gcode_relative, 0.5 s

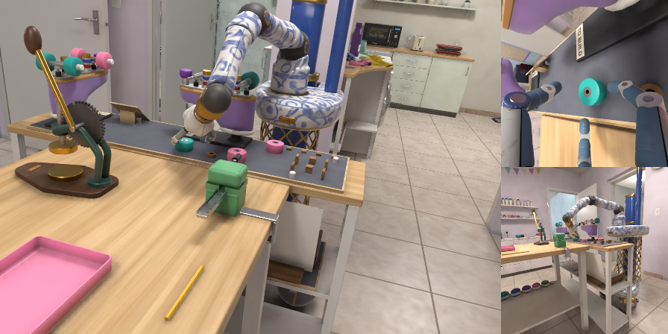R 505 -209 857, -58 -53 -61, 46 41 -79, 78, tips 0 -47 147, 41 24 147, -41 24 146. Base. Camera 1567 248 1246, -90 -22 -39, -27 96 10

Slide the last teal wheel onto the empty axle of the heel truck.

G91 G1 X-24.1 Y-24.5 Z-27.5 A0.0 B0.0 C0.0 S78.6
